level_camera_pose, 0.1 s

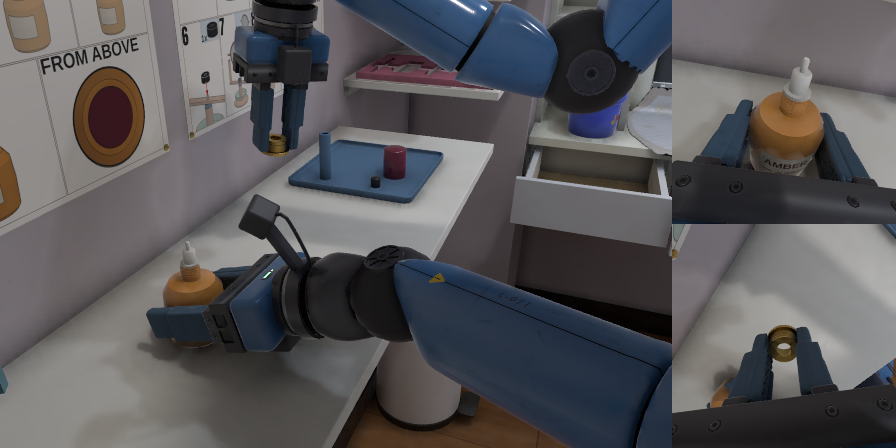R -73 220 675, -13 99 5, 89 9 45, 26. L -148 326 484, -88 29 38, 40 0 92, 59. Base. Camera 358, 0 45 90, 100 1 0
R482555419487599505589509545026 L463581371412529538540500592059 B500500500

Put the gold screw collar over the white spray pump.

R477555406487599505574506566000 L463581371412529538540500592049
